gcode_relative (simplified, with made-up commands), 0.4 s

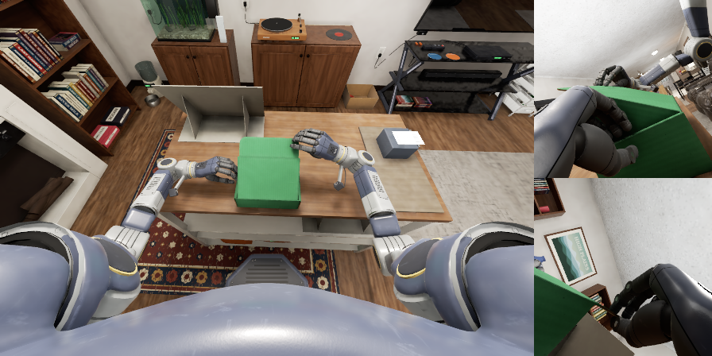R 487 -97 1018, 49 85 -22, -36 42 83, 0, tips 16 39 124, 24 54 125, 4 56 125, -13 51 121, -27 53 110. L 417 128 901, -9 -81 -59, -8 59 -80, 19, tips 15 -30 125, 21 -64 125, 4 -64 126, -12 -64 122, -28 -66 109. Base. Head 0 60. Camera 73 0 1484, 51 0 -86, 0 -100 0

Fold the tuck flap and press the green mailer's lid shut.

T1 G91 G1 X-0.4 Y0.0 Z0.2 A0.0 B0.0 C0.0 S0.0
T2 G91 G1 X0.5 Y-0.5 Z-16.7 A0.0 B0.0 C-0.2 S18.9
T2 M100 (middle) 0.4 1.0 -0.6
